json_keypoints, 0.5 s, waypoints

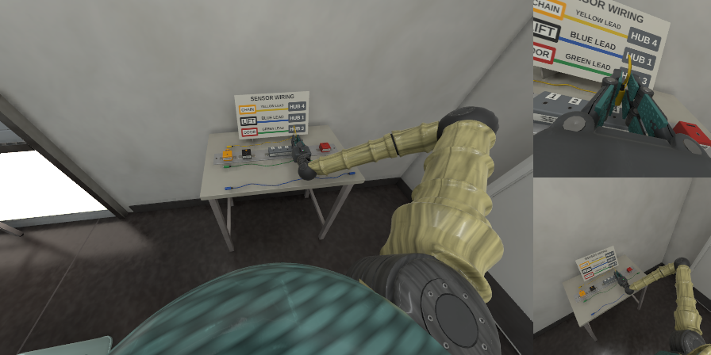R 766 -513 103, 95 -31 0, -31 -95 -1, 12. Base. Camera 122 -35 670, 61 -29 -74, -43 -90 0
{"arm": {"points": [652.2, -475.1, 103.5, 771.2, -497.4, 103.3, 761.1, -527.9, 103.0]}, "base": [0.0, 0.0, 0.000]}

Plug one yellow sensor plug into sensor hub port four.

{"arm": {"points": [650.9, -476.7, 92.6, 767.8, -505.3, 92.4, 761.5, -524.3, 92.2]}}
